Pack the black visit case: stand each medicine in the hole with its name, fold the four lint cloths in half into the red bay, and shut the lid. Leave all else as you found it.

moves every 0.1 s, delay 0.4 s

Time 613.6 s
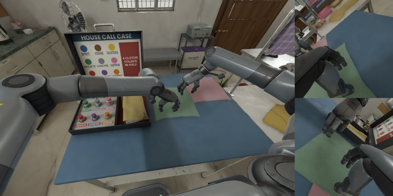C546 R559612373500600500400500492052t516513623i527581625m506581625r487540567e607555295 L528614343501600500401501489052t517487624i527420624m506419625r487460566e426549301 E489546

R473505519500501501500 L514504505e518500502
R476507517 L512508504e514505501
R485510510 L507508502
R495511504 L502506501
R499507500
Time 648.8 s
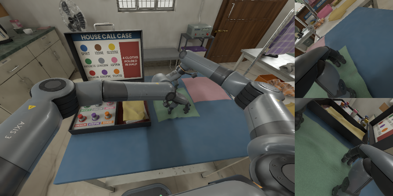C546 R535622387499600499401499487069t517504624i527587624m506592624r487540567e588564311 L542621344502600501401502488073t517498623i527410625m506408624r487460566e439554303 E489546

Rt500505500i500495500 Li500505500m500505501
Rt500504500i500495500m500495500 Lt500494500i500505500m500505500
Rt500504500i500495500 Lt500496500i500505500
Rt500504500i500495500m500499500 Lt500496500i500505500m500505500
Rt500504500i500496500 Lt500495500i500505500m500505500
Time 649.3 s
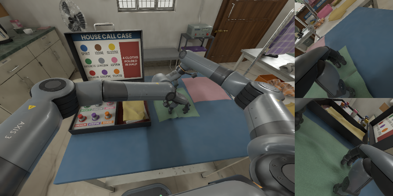C546 R535621387499600499401499487058t517510624i526579625m506590624r487540567e588564311 L542621344502600501401502488064t517494623i527415625m506412624r487460566e439554303 E489546

Rt500504500i500496500 Li500505500m500505500
Rt500504500i500496500m500499500 Lt500495500i500505500m500505500
Rt500504500i500496500m500499500 Lt500495500i499505500m500505500
Rt500504500i500495500 Li499506500m500505500
Rt500504500i500495500m500499500 Lt501495500i499506500m500505500
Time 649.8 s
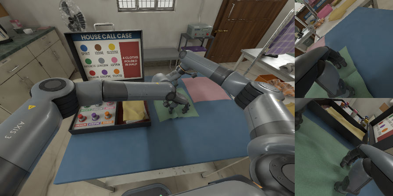C546 R535622387499600499401499487049t517515624i526571625m506590624r487540567e588564311 L542621344502600501401502488057t517492624i526422625m506415625r487460566e439554303 E489546

Rt500504500i499495500 Lt501495500i499507500m500505500
Rt500505500i499494500 Lt500495500i500502499m500505500
Rt500505500i500495500 Lt500495500m500505500
Ri500499499m500501500 Lt500495500m500506500
Rt500506499 Lt500495500
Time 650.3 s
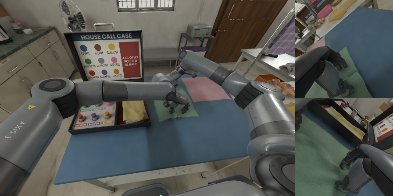C546 R535621387500600499401499487045t517518624i525567625m506591624r487540567e588564311 L542621344502600501401502488049t516488624i526425625m506420625r487460566e439554303 E489546

Lt500495500m500501499
R500503500500499500500 Lt500495500
Rt500504500 Lt500495500
Lt500495500
Rt500504500i500501500 Lt500495499
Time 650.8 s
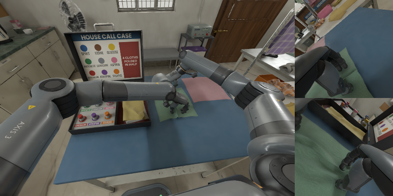C546 R536621387500600499401500487040t516522624i525564625m506590624r487540567e588564311 L542621344502600501401502488041t517483624i526427624m506424625r487460566e439554303 E489546

Rt500505500 Lt500494499i500499500
Lt500499499
Rt500505499 Lt501492499i500503500m500503500r500500499
Rt501507498i500497499m500496500 Lt501485497i499507499m500506499r500500497
Rt501514496i500494499m500493500r500500497 Lt502480496i499509499m500508498
Rt502518495i499491498m500490500 Lt501483496i499509498m500507498r500500497
Rt501514496r500500497 Lt501490498i499509499m500506499r500500497
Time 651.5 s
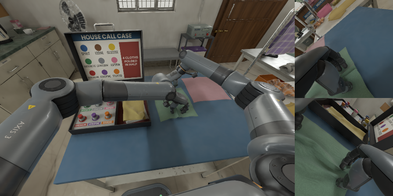C546 R536621387500600499401500487037t516525624i525565624m506591624r487540567e588564311 L541621344501600500401501488038t517480624i526426624m506424624r487460566e439554303 E489546

Ri500495498m500492499r500500497 Lt500495499i499508499r500500497
Rt501505499i500495499m500493499r500500497 Lt500496499i499507499m500504500r500500497
Rm500493499r500500497 Lt500496499i499508498m500504499r500500497
Rt501505499i500495499r500500497 Lt500496499m500504499
Rt501506498i499493498m500495500 Li500506499m500503500r500499498
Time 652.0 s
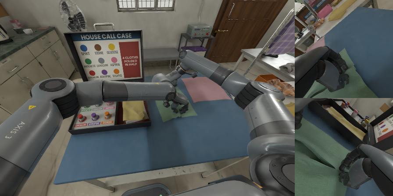C546 R535622387500600499401499486013t518542620i525558623m506584624r487540564e588564311 L542621344502600500401502488010t518459620i525433624m506434622r487460562e439554303 E489546

Rt501507498r500501498 Lt500497499m500503500
Ri499492498m500497500r500501498 Lt500496499i500506499r500499499
Rt501508498m500497500 Li499506499m500503500r500499499
Rt501508497i499491497r500501499 Lt501495499i499507499r500499499
Rt501509497m500497500 Lt501494498i499507498m500503499r500499499
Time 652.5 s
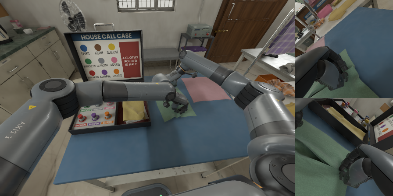C546 R536622387500600499401500487008t518543620i524557623m506577623r487540559e588564311 L542621344502600500401502488000t518455619i525439623m506439622r487460558e439554303 E489546

Ri499490497m500497499r500501499 Lt501493498i499508498m500503499
Rt500507498i499492498m500498500r500501500 Lt500496499i500506498m500501499
Rt499489503i501508502m500507501r500499503 Lt499513504i501492502m500488503r500501503
Rt499465505i502527503m500519502r500500506 Lt499537505i502475502m500471503r500501505
Rt499454502i504540500m500523501r500498509 Lt500543503i503468501m500466502r500503507
Rt500463499i504540498m500519499 L500503500t500536500i503466500m500472500r500502507
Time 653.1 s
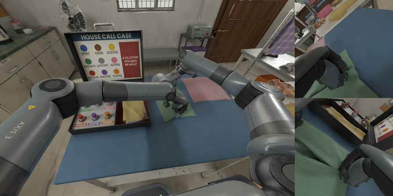C546 R536622387500600499401500487006t518544621i524557624m506574623r487542557e588564311 L542621344502600500401502488000t518456620i525440624m506441622r486458556e439554303 E489546

Rt500475496i503532495m500511499 Lt500529497i503471496m500479498r500500505
Rt500490498i502520495m500507500 Lt500524496i501486497m500485498r500499503
Rt500493499m500506500 Lt500518496i500499500m500488498
R498502500t500500501 Li499506501m500495498
Rt500502501i500502499 Lt500497501m500502501
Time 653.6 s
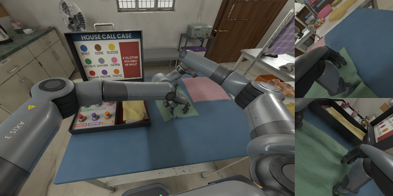C546 R536621387500600499401500487072t517503625i527590626m506594625r487541565e588564311 L542621344502600501401502488065t517491625i527410626m506409625r487461564e439554303 E489546

Ri500499500 Lt500485504i500506502m500507502r500500499
Rt500503501i499494502m500499501 Lt500478504i499507502m500510502r500500497
Rt500507501i499490503m500495501r500500498 Lt500479503i500507501m500510501
Ri499490503r500500497 Lt501483502i500506501m500508501r500500497
Li500503500r500500497
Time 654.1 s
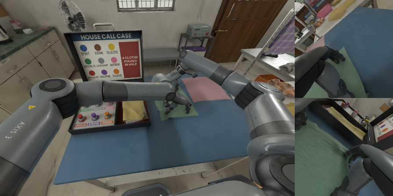C546 R536622387499600499401499487093t517494624i529607622m506599624r487540566e588564311 L541621344501600500401501488096t517515621i528400624m506395623r487460567e439554303 E489546

Rr500500497 Lt501495500i500501500m500502500r500500497
Rt500499500r500500497 Lt501499500i500499500m500501500r500500497
Rr500501498 Lt501501500r500500497
Rt500498499i500500499m500499500 Li500498499m500500499r500499498
R501499500t500497499i500501499r500500501 L500500500t501502499m500499500r500499501
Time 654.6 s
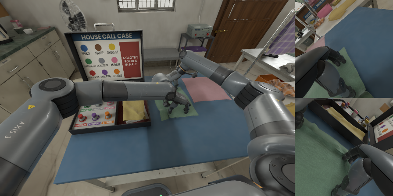C546 R536622387499600499401499486079t517501625i528596625m506596625r487540564e588564311 L541621344501600500401501488074t516496625i528408626m506404625r487459563e439554303 E489546

R501491500i500501500r500500502 L500492500t501503499i500498499r500500503
R500485500500500500500t500499500i500500501m500498500r500499503 L500486500500500500500
R499489500t500497500i500501500m500502500r500499505 L500489500t500506500i500496500m500499500r500500506
Rt500498500 Lr500501505
R500500500
